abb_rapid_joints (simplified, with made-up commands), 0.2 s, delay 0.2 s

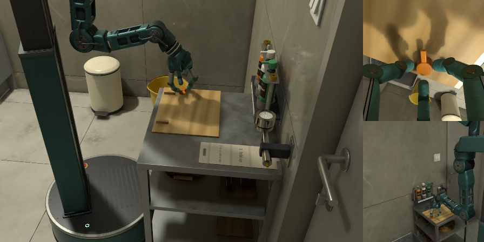R joints 20 -14 119 -3 -60 -165, 374 -95 42, 14 7 -99, -85 53 -8, 34, tips 0 -26 151, 21 12 152, -22 13 152. Torso joints 736. Base. Camera 53 -1251 773, 21 77 -60, 97 -26 1
MoveAbsJ [20.1,-13.7,118.5,-2.7,-59.9,-165.4], v10, fine, tool0;
g_MoveTo 33.6;
Set_thumb [0.0,-25.5,151.5];
Set_index [21.2,12.2,151.5];
Set_middle [-21.9,12.6,151.5];
Set_torso [736.2];
Set_base [0.0,0.0,0.0];

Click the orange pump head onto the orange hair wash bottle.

MoveAbsJ [20.1,-14.0,115.9,-2.9,-56.8,-165.2], v60, fine, tool0;
g_MoveTo 33.5;
Set_thumb [0.0,-26.2,152.4];
Set_index [22.3,12.7,152.4];
Set_middle [-21.9,13.1,152.4];
